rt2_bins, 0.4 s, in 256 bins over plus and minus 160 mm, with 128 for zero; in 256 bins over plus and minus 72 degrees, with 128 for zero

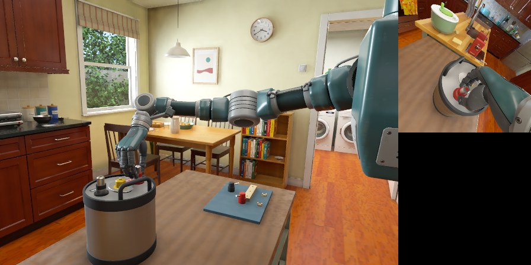R 650 -39 1041, -14 1 -99, -3 100 1, 20, tips 15 29 124, 24 64 126, 6 64 126, -10 40 64, -21 39 59. Base. Camera 147 521 1310, 46 -87 -19, -88 -47 2

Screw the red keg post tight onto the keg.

0 128 127 128 128 128 86 247 128 129 128 128 126 128 129 126 128 128 128 126 128 128 127 128 128 128
